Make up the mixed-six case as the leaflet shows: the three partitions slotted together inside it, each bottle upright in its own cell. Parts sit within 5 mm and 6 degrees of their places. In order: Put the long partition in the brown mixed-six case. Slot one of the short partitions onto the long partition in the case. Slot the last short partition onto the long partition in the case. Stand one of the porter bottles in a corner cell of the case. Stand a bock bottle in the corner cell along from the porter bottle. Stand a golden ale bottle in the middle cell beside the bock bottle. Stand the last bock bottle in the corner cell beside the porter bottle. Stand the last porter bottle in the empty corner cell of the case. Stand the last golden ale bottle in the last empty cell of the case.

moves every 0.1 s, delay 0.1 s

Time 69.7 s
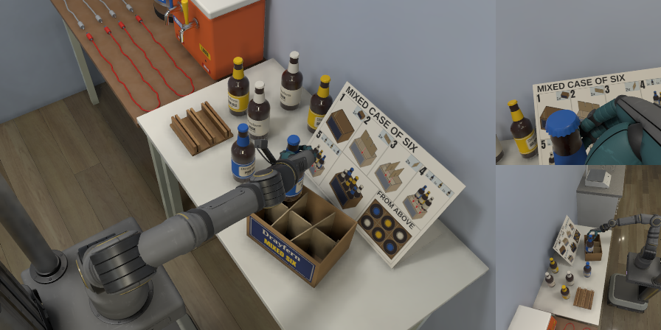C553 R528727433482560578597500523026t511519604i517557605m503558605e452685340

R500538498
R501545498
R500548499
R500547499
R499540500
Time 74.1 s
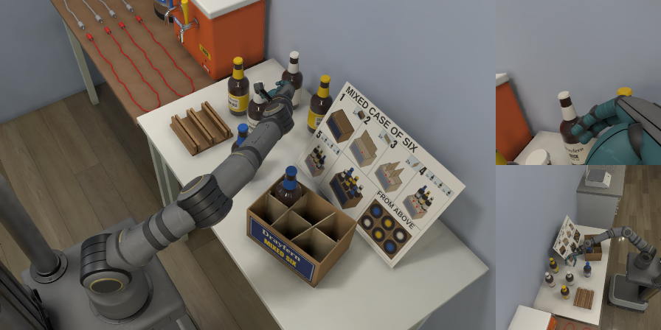C553 R516741500451554568581500558045t513511604i518568606m504568605e481705383

hold
R501500500
hold
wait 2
R499505501
R497512504
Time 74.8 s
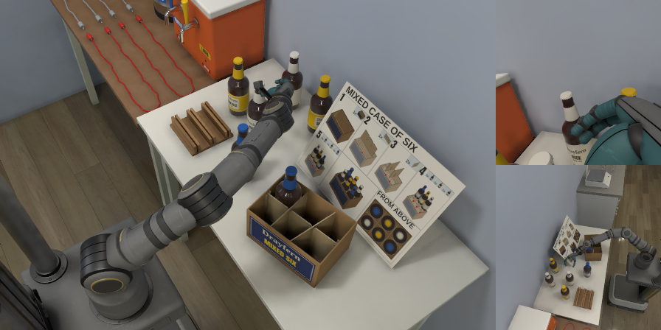C553 R516741501451554568581500559045t513511604i518568606m504568605e481706385

R494522508501500500500
R491528512
R489531515
R488531517t500503500i500497500m500497500
R488526516t500505500i500495500m500495500
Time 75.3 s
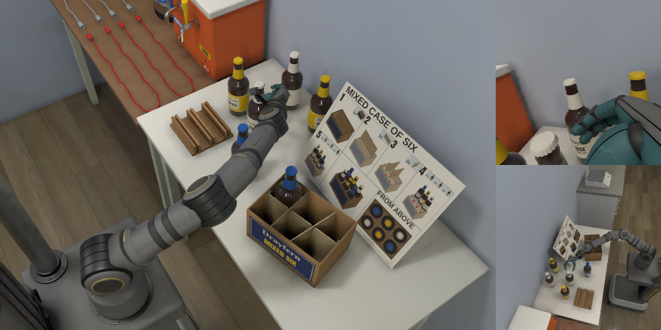C553 R514750504450553569581500559045t513511604i518568606m504568605e482711387

R490519513m500495500
R493510508t500504500i500495500m500495500
R497504504t500504500i500494500m500495500
Ri500494500m500495500
Rt500504500i500494500m500495500
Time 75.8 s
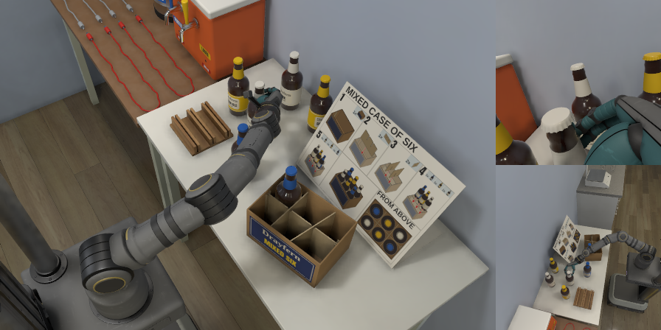C553 R510757510451553569581500558031t513517604i518560606m504561605e483715391

Rt500499500i500498500m500499500
Rt501508498i500494498m500498499
Rt501517496i500489497m500495498
Rt502523493i499485495m500493497
hold
Rt502522494i499485496m500492498
R500496499i500484495
R501490498
R502480495
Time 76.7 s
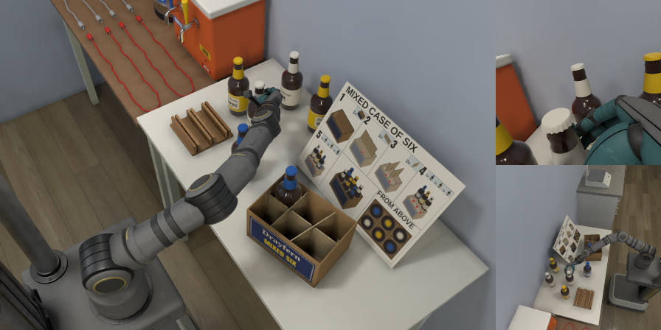C553 R510757510451553569581500558026t513519604i518558605m503559605e483715391

R505466491
R509455483501502500500
R515448475500503500500
R521448466500506500500
R528453459500508500500
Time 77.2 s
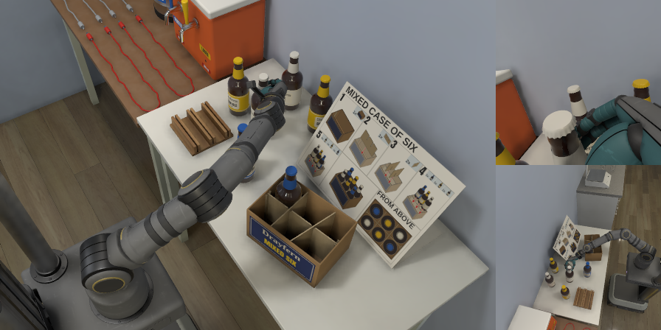C553 R512745506452553570582500557026t510519604i518557605m503559605e480707388

R534461454500511500500t506522493i499486495
R538468451500512500500
R540474449499514500500
R541479447499515500500
R540482445499515500500
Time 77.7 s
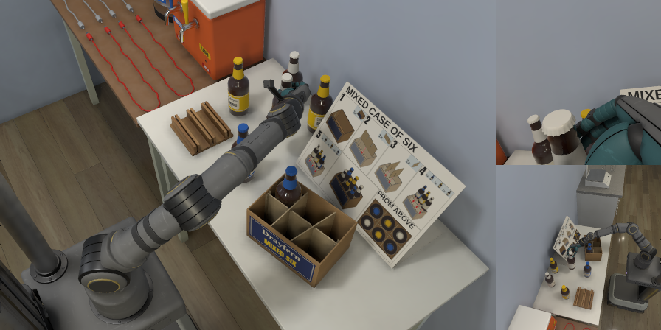C553 R528729486464554576591500542026t512519604i517557605m503559605e476696377

R538483443500515500500
R535484441499515500500
R531484439499516500500
R526485436499516500500
R521486435499516500500e478485474
